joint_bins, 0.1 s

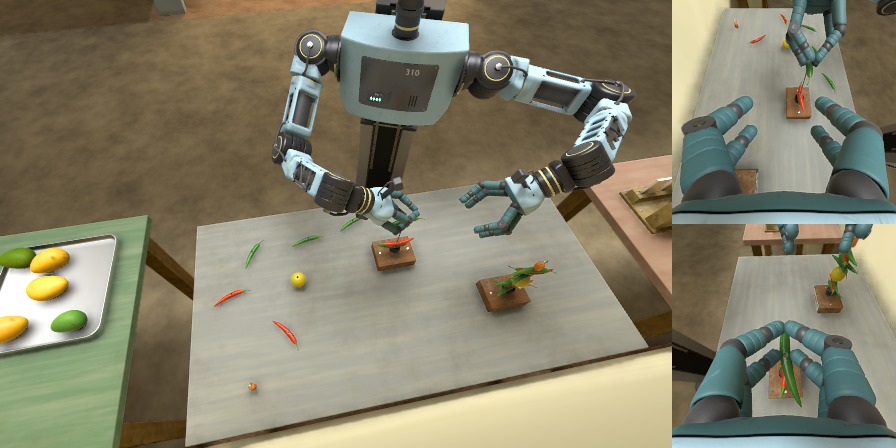R joints 52 7 -37 83 89 -92 37, 453 86 1085, -28 77 -57, 94 35 0, 0, tips 19 -6 130, 19 7 130, -19 15 131, -19 -11 131. L joints 54 86 -44 116 125 -62 45, 453 229 1125, 28 -71 -64, -93 -36 0, 64, tips 19 40 131, 19 -40 131, -19 -40 131, -19 40 131. Torso joints 733. Base. Camera 889 -2 1719, -51 -11 -86, -21 98 0

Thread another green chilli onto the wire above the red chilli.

124 129 127 128 126 131 125 0 128 128 128 128 128 128 128 128 128 128 128 128 128 128 128 128 128 128 128 145 128 128 128 128 128 128 128 128 128 128 128 128 128 128 128 128
